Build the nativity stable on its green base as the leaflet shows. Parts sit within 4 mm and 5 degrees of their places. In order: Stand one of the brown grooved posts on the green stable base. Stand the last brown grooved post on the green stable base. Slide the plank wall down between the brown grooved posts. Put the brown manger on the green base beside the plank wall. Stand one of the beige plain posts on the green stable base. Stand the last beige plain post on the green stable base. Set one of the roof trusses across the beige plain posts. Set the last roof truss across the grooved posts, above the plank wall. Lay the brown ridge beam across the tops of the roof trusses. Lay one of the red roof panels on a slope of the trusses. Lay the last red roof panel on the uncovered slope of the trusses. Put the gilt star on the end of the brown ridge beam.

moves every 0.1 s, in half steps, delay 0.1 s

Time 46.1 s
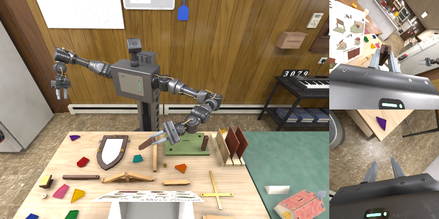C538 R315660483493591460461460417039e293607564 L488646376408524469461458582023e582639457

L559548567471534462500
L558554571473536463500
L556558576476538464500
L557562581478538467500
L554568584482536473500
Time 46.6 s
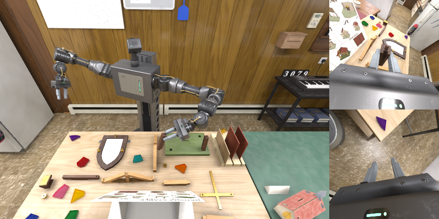C538 R315660483493591460461460417039e293607564 L503659393412546487480489597023e587637465

L548576588486530478500
L538582581493522485500e523496550
L528578567496512492500e521500550
L515560543
L505534521
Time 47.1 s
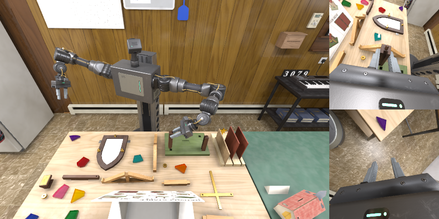C538 R315660483493591460461460417039e293607564 L512675411418557499498500600023e591636474

L502518507501500498500
hold
L500502500
hold
hold
hold
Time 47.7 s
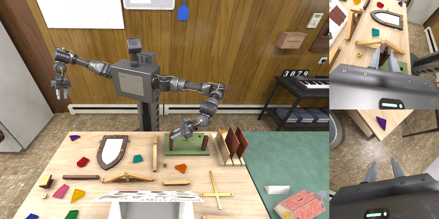C538 R315660483493591460461460417039e293607564 L513680414418557499499500600023e592635477

hold
L500502500
L502504501
L503506499
L503506499498500499500
L503508499
L502508501
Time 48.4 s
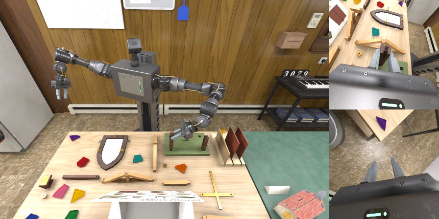C538 R315660483493591460461460417039e293607564 L513682413418557499499500600023e592636477

L500508500
L500508500
L500508500
L500510500
L500510500
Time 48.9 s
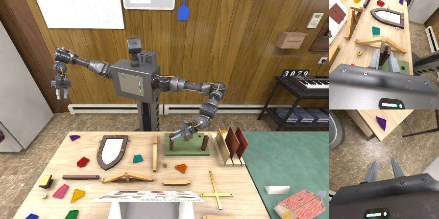C538 R315660483493591460461460417039e293607564 L513684413418557498499501600023e592636477

L500510500
L500510500
L500508500
L500508500
L500510500
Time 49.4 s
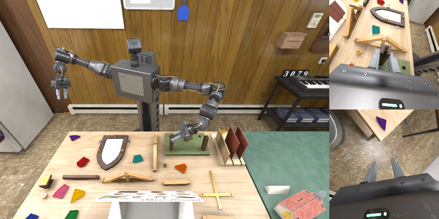C538 R315660483493591460461460417039e293607564 L513686413418557499499500600023e592636477

L500510500
L500510500
L500506500
L500504500
hold
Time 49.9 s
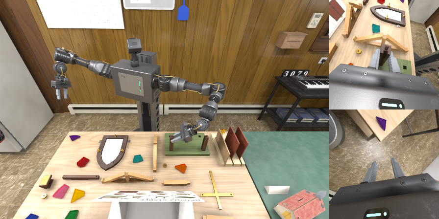C538 R315660483493591460461460417039e293607564 L513688413418557499499500600023e592636476

hold
L500502500500500500516
hold
hold
hold
L500498500
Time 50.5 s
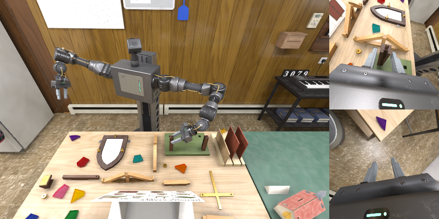C538 R315660483493591460461460417039e293607564 L513688413418557499499500600039e592636476

hold
hold
hold
L515490501
L531478502
L546466501500498500500
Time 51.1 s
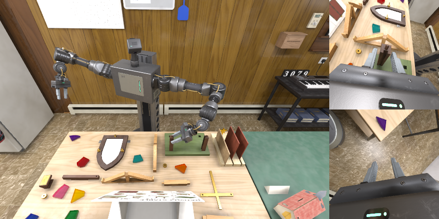C538 R315660483493591460461460417039e293607564 L515687413418557499499501600039e592635478

L553462506502498501500
L558454516505494504500
L558448528510488508500
L558438546517480512500e519490579
L559432561526472517500
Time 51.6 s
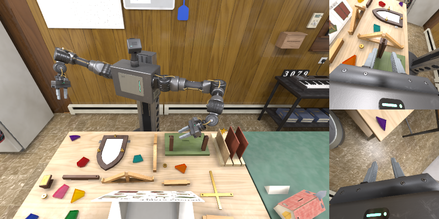C538 R315660483493591460461460417039e293607564 L528676417416555496492496600039e595632489

L563434562531468519500
L565440556538466519500
L565448539542466514500
L566458525543466511500
L567472508544468502500
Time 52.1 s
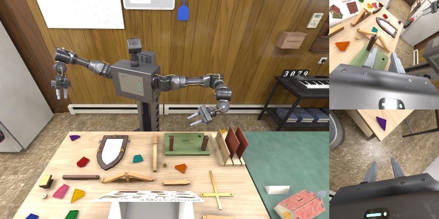C538 R315660483493591460461460417039e293607564 L544662430412545486468465588039e597630509

L567482496544468496500
L567494485544470488500
L564502475542470483500
L564512469540472476500e480418449
L563518465538472469500e471408443
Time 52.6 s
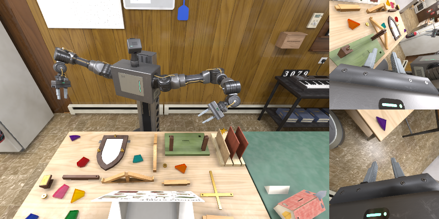C538 R315660483493591460461460417039e293607564 L559658428419555481447442562039e595620505

L561522464536474464500e467412438
L561522464533476461500
L560524466529476459500e461432436
L562526467526476456500e458440439
L561526470523476453500
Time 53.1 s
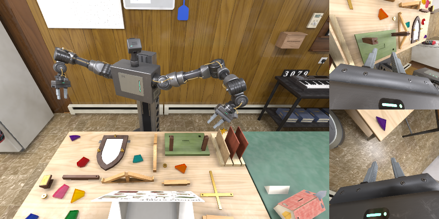C538 R315660483493591460461460417039e293607564 L574663420443581486420448530039e587600490

L562524473521478452500
L563524477519478451500
L563524482516480453500
L558528486513482456500
L550530490511486463500
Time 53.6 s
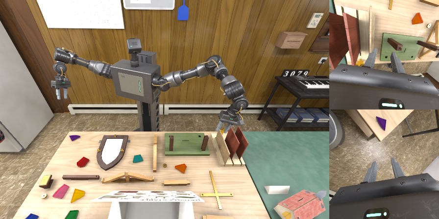C538 R315660483493591460461460417039e293607564 L591670413484599496401485505039e577590474

L532526494507490475500
L518518498503494486500
L506510500502498494500
hold
hold
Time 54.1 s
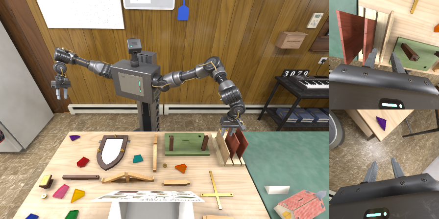C538 R315660483493591460461460417039e293607564 L597675412500600500400500498039e575591470

hold
hold
L499524502498500499490
L497546501
L497560501
L500556500
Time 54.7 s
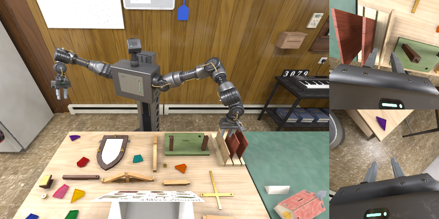C538 R315660483493591460461460417039e293607564 L597679412500600500400500498031e577593471

L500550500
L500540500
L500528500
L500518500
hold
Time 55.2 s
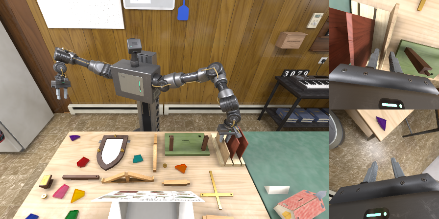C538 R315660483493591460461460417039e293607564 L597691412500600500400500498029e580600470

L500502500
hold
hold
L500500500500500500471
hold
hold
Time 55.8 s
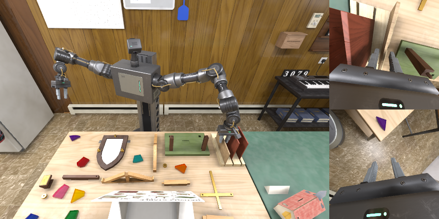C538 R315660483493591460461460417039e293607564 L597691412500600500400500498018e580600470

hold
hold
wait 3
L500482500
L500464500
L500442500
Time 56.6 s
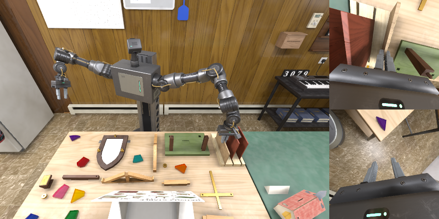C538 R315660483493591460461460417039e293607564 L597690412500600500400500498005e580598470

L495432502
L489420502497500501500
L478412501497500503500
L463404502494500506500
L448398503491500507500
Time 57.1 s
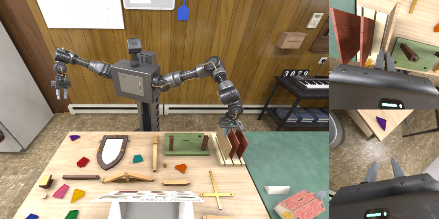C538 R315660483493591460461460417039e293607563 L594671412499600498400499498005e575587474

L431398504489502509500
L418400504489502509500
L408410504486500510500
L399418505486500510500
L392430507486500510500e503488546
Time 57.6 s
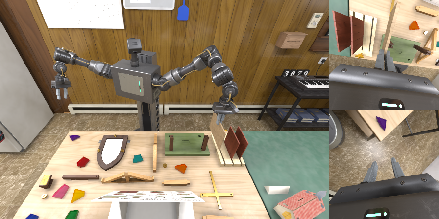C538 R315660483493591460461460417039e293607563 L575648413492599487400492499005e571577487

L385438507488500511500
L379450507485500512500
L375460506485500514500
L371470506482502515500
L375478506480502514500
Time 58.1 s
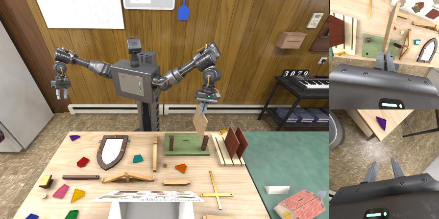C538 R315660483493591460461460417039e293607563 L547635415484596475401484500005e573577494

L403490505483500511500
L436496501489500509500
L468500500
hold
L500500500499500502500
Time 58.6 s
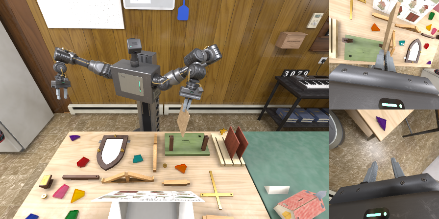C538 R315660483493591460461460417039e293607563 L529633416478591466403477503005e576580494

hold
hold
B500500503
B500500513
B500500529
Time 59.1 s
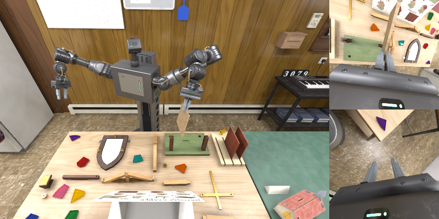C538 R315660483493591460461460417039e292607562 L530633416477591466403477502005e577581496

R503500499 B500500544
R503498497 L504500501 B500500557
L504500502 B500500566
L504500502 B500500572
R500500500 B500500576
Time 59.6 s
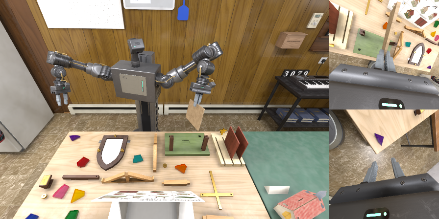C538 R330660459501591459477460411039e293607529 L553633434484591462404477484005e585581523

B500500575
B500500572
B500500565
B500500555
L497498500 B500500542
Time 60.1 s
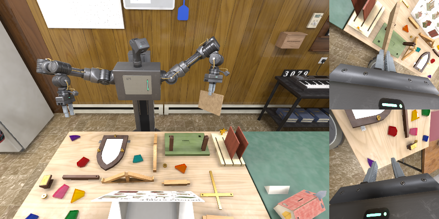C538 R355660433510591460499460408039e301607497 L578633462493591459410477462005e587581552

B500500528
R497500503 L497498497 B500500513
hold
L497498497
hold
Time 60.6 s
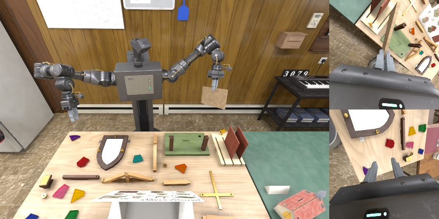C538 R365660426514591462507460408039e306607484 L585633473497591459414477454005e586581565

hold
R500500500
hold
hold
L507500505494490508500
L515502508487482519500
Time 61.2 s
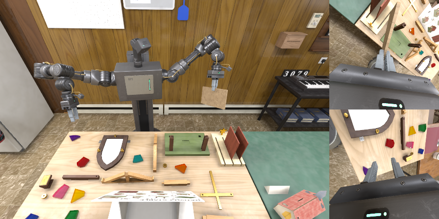C538 R365660426514591461507460408039e306607484 L584633473497591459414477454005e587581565

L523506511478474530500
L526506512475470535500
L522506510473468539500
L517506504476470542500
L509504495474474544500
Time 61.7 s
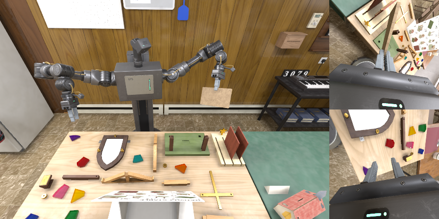C538 R365660426514591461507460408039e306607484 L590634475485579441438446444005e597606575

L504504489476478545500
L494504481476482548500
L486504475477488550500
L470504463478494551500
L454504450484500551500
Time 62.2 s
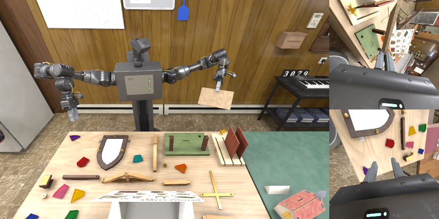C538 R365660426514591461507460408039e306607484 L589635471468556423474417450005e601627580

L432508435493506549500
L420510424501514544500
L406512417512518535500
L398512414522520526500
L392514417534518515500
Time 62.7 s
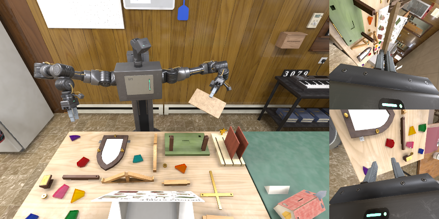C538 R365660426514591461507460408039e306607484 L570637454444540427502413450005e608633561

L395514420542516506500
L401514427547512496500e497500284
L408512435549508489500e474470294
L416510441552504481500e453434310
L427510447551500476500e438406342
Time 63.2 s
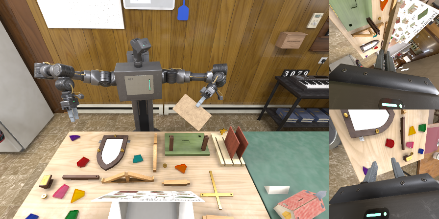C538 R365660426513591461507460408039e306607484 L546641435438563453496438422005e606629512

L441508454549496471500e428380379
L456508462545492469500e418364413
L468504464541488464500e404356430
L480504465538486461500e385358436
L491502465534484457500e371368441
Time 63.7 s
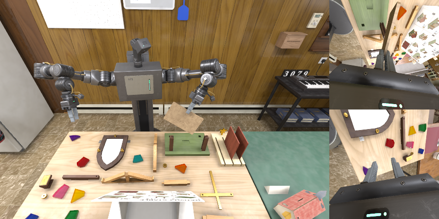C538 R365660426513591461507460408039e306607484 L534643425459589481490475404005e584597489

L501502467530482455500e356382445
L513500467524484455500e357408453
L528502468517486459500e370436458
L536512471510488469500e410468470
L537528478505492482500e452492481
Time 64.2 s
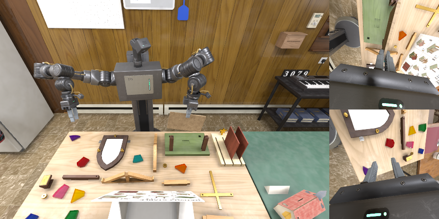C538 R365660426514591461507460408039e306607484 L536643416495600499499499400005e553577478

L528532486e485502489
L516526494500500497500e500504497
L504514499e503500500
Le500496503
L498500501
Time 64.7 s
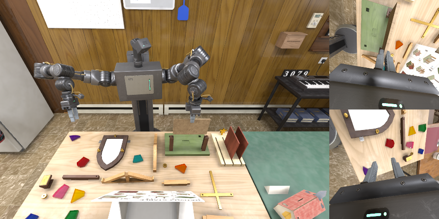C538 R365660426514591461507460408039e306607484 L541649414501600500502500400005e551577477

Le494492505
hold
hold
hold
L500500500
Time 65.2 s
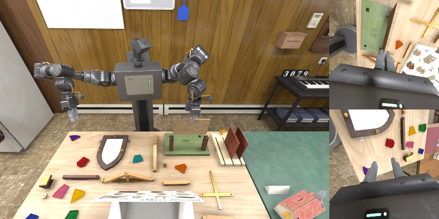C538 R365660426514591461507460408039e306607484 L541649414501600500502500400005e550576477

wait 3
L500500500
L500504500
L500508500
L501510502
L501508502
